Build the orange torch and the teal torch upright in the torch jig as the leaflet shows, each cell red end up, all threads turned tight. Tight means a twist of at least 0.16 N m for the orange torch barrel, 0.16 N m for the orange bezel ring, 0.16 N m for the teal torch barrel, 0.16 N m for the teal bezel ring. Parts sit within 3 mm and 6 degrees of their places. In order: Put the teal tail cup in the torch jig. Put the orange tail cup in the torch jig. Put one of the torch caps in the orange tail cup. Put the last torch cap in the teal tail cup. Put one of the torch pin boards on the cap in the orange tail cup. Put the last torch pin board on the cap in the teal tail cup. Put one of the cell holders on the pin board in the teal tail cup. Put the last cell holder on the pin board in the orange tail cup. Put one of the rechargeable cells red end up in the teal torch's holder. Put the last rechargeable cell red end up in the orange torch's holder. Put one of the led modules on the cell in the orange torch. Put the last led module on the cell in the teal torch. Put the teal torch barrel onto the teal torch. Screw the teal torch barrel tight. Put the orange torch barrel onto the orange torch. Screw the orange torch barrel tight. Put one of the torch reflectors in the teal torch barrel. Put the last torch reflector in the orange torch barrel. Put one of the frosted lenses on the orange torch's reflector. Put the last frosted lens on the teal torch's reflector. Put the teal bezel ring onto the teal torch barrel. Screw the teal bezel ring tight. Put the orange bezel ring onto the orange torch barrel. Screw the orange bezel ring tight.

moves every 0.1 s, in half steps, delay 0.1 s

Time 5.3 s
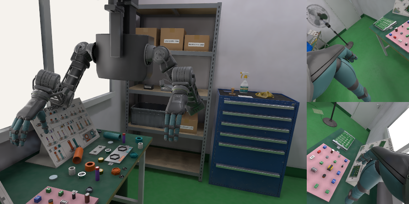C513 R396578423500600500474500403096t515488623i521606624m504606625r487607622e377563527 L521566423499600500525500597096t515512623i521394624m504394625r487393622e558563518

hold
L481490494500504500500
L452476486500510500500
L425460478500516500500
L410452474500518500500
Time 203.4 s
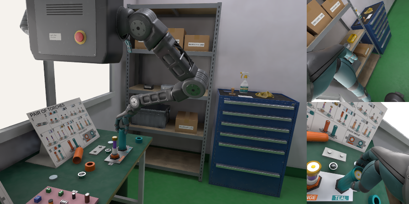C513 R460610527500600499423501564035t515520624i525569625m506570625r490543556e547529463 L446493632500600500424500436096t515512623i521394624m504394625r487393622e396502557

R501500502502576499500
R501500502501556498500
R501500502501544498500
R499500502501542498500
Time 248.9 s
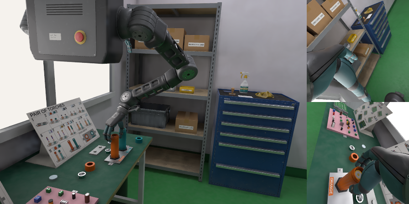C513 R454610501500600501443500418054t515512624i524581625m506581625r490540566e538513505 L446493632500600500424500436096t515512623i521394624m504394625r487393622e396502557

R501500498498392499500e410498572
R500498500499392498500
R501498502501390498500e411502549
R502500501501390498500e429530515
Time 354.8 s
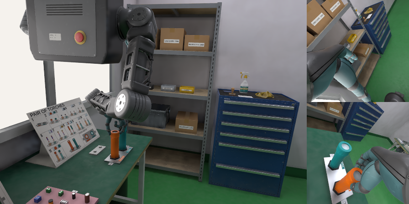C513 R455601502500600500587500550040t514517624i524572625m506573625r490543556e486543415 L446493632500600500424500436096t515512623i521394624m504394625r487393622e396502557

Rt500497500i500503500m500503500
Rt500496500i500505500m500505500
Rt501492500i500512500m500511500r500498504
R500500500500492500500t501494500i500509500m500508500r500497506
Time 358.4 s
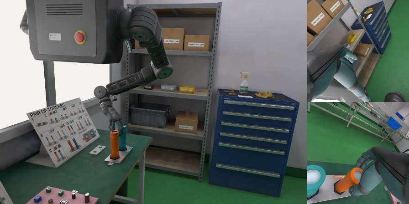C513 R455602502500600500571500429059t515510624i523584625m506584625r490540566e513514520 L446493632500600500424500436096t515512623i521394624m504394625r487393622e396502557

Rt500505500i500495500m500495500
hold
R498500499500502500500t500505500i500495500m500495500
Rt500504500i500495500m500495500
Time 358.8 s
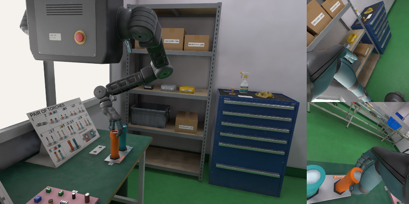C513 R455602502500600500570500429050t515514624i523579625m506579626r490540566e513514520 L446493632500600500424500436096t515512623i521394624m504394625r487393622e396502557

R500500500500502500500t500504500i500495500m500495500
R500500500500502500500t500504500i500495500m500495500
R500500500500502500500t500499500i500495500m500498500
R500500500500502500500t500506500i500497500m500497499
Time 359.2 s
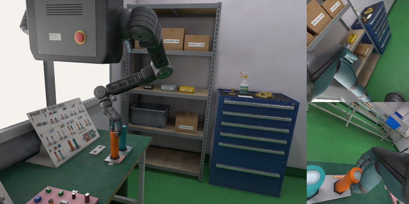C513 R455602501500600500570500428044t515516624i523574626m506575626r490540566e513515520 L446493632500600500424500436096t515512623i521394624m504394625r487393622e396502557

R500500500500502500500t501520496i499492498m500491497r500501498
R500500500500506500500t503533491i499486496m499485495r500500497
R500500500500522500500t504536489i498483496m499483494r500500497
R500498500500542500500t504536489i498481496m499481494r500500497
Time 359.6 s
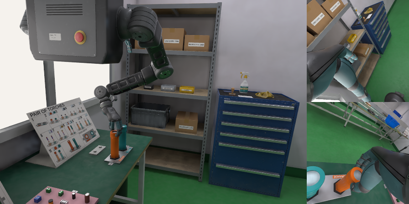C513 R455602501500600500564500423040t515519624i524573625m506574625r490540563e514515519 L446493632500600500424500436096t515512623i521394624m504394625r487393622e396502557

R501498498500572500500r500500497
R499500498500596500500i498481495r500500497
R500500500499608502500t504536488r500500497e581508444
R498500499499610502500
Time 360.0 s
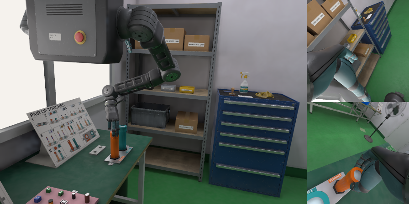C513 R455602501501600500518500402039t515518624i524572626m505573625r490540560e523517514 L446493632500600500424500436096t515512623i521394624m504394625r487393622e396502557

R498500499499612502500r500501497
R498500499500612500500
R500500500502610501500e574496415
R498500501501610502500r500501499
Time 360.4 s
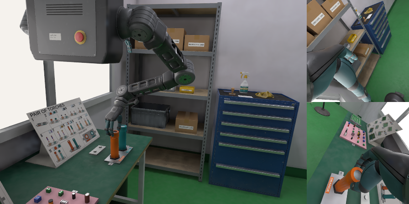C513 R454602501501600499442500418039t515519624i524572626m505573625r490541557e540518499 L446493632500600500424500436096t515512623i521394624m504394625r487393622e396502557

R498500501501610502500
R498500499501610502500
R498500499502606501500r500501499
R498500499502600501500
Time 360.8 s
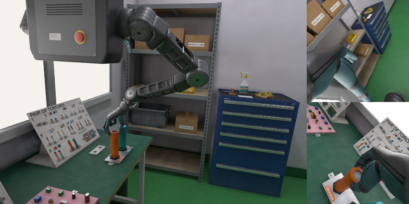C513 R454602501500600499401500483039t515519624i524572626m505573625r490542556e552518480 L446493632500600500424500436096t515512623i521394624m504394625r487393622e396502557

R498500501501596502500
R498500501501594502500
R498500501502592501500
R498500501502594499500
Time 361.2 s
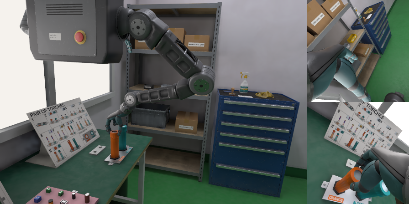C513 R454602502499600499413500549039t515519624i524572626m505573625r490543556e553523458 L446493632500600500424500436096t515512623i521394624m504394625r487393622e396502557

R499500504502598499500
R499500504502604499500
R501500502502608499500e395548397
R501500502502612499500
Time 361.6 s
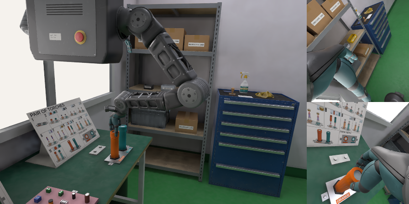C513 R454602502499600499475501597039t515519624i524572626m505573625r490543556e535534429 L446493632500600500424500436096t515512623i521394624m504394625r487393622e396502557

R501500502503614497500e363544427
R499500502501614496500
R499500502501612496500
R502500501501612498500e345522480
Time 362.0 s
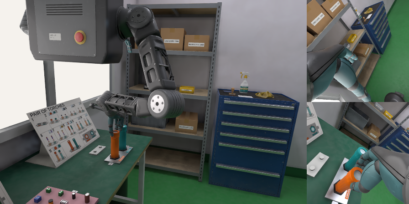C513 R454602502499600500551501586039t515519624i524572626m505573625r490543556e506541417 L446493632500600500424500436096t515512623i521394624m504394625r487393622e396502557

R501500498501606498500
R501500498501568498500
R498500499499528498500
hold
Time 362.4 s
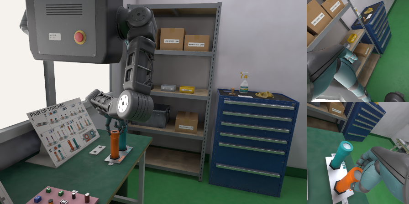C513 R454602502499600501586500551039t515519624i524572626m505573625r490543556e488543416 L446493632500600500424500435096t515512623i521394624m504394625r487393622e396502557

hold
hold
hold
Rt502519496i498490498m501491497
Rt499500500i500499500m500499500
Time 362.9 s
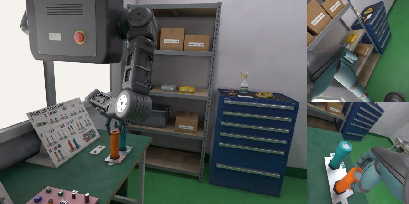C513 R454602502500600500586500550040t515518624i524572626m506573625r490543556e487543416 L446493632500600500424500436096t515512623i521394624m504394625r487393622e396502557

Rt500498500i500502500m500502500
R502500501500498500500t500497500i500504500m499504500
Rt501492500i500511500m500511500r500499502
R500500500500492500500t501491500r500498506
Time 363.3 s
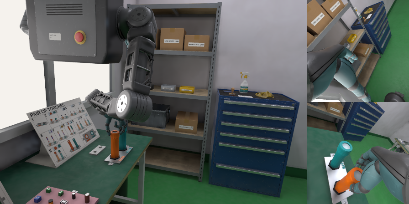C513 R455602502500600500586500551046t514515624i524576626m505576626r490543556e487543416 L446493632500600500424500436096t515512623i521394624m504394625r487393622e396502557

R498500499500458500500t500494500i500506500m501505500r500497507
R499500502500422500500t500500499r500498506e608494500
R502500501502400499500t500502500r500500505
R500500500502394501500t500502500
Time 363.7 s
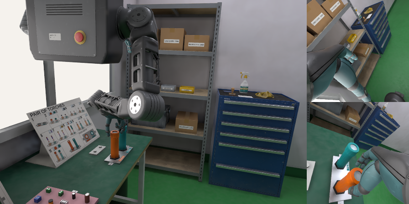C513 R455602502500600500562500578060t515508624i524584626m506584626r490540563e497543416 L446493632500600500424500436096t515512623i521394624m504394625r487393622e396502557

R496500499500392500500r500500502e647470540
R498498499500390500500t500501500
R500498500499390502500
R499500498499392502500
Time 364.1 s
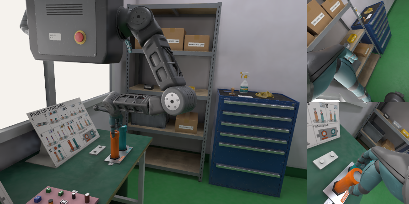C513 R454602502501600500481500598059t515510624i524584626m506584626r490540566e532535427 L446493632500600500424500436096t515512623i521394624m504394625r487393622e396502557

R499500498499394502500
R498500499499396502500
R500498500499402502500
R502498501498408501500
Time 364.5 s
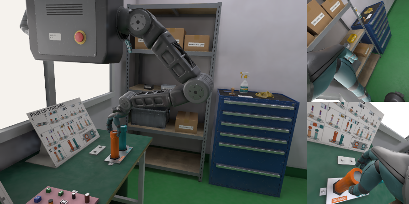C513 R453602502500600501420500560059t515510624i524584626m506584626r490540566e550526448 L446493632500600500424500435096t515512623i521394624m504394625r487393622e396502557

R501500498498408499500
R500500500498408499500
R500500500498404501500
R502500501498400501500
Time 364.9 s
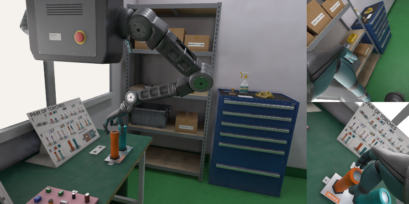C513 R454602501501600501400501508059t515510624i524584626m506584626r490540566e554520466 L446493632500600500424500436096t515512623i521394624m504394625r487393622e396502557

R502500499498394499500
R499500498498392499500
R499498498498390499500
R501498498498390499500
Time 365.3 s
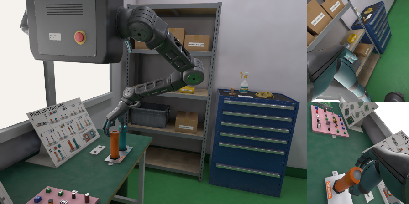C513 R454602501500600501421500439059t515510624i524584626m506584626r490540566e549517489 L446493632500600500424500436096t515512623i521394624m504394625r487393622e396502557

R502500499498390499500e426498589
R500500500498392499500
R499500502499392498500
R500498500499392498500
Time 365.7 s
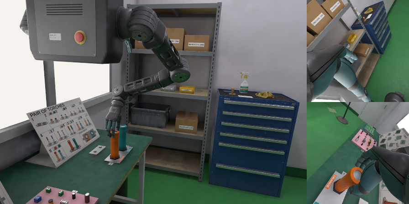C513 R454602501499600500495500400059t515510624i524584626m506584626r490540566e530516509 L446493632500600500424500436096t515512623i521394624m504394625r487393622e396502557

R502500501501390498500e413486562
R503500503501390498500e423498542
R501500502501404498500
R499500498499444498500
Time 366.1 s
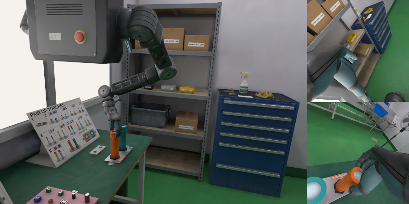C513 R455602502500600500559500419059t515510624i524584626m506584626r490540566e518515518 L446493632500600500424500436096t515512623i521394624m504394625r487393622e396502557

R500498500501480498500
hold
hold
Rt500505500i500495500m500495500
R500500500500502500500
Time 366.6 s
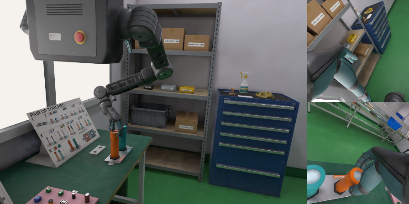C513 R455602502500600500571500429058t515510624i524583626m506583626r490540566e513515520 L446493632500600500424500436096t515512623i521394624m504394625r487393622e396502557

Rt500505500m500494500
R500500500500502500500t500504500i500495500m500494500
R498500499500502500500t500504500i500495500m500494500
Rt500504500i500494500m500494500
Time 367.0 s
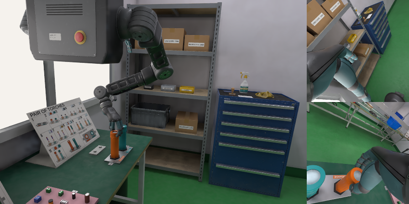C513 R455602502500600500570500429046t515516624i524577626m506576626r490540566e513515519 L446493632500600500424500436096t515512623i521394624m504394625r487393622e396502557

R500500500500502500500t500499500i500494500m500499500
Rt499500500i500498500m500498499
R500500500500502500500t501514498i499494499m500493498r500500499
R500500500500506500500t502529494i498488497m500487496r500500497
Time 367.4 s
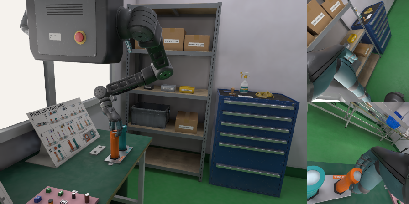C513 R455602502500600500569500428044t515514624i524573626m506574626r490540566e514515519 L446493632500600500424500436096t515512623i521394624m504394625r487393622e396502557

R500500500500522500500t503538489i498483495m499482494
R500500500500542500500t503533491i498485496m499484495r500500497
R499500498499572502500t503525494i499488497m499487496r500500497
R499500498499596502500i499489497m500487496
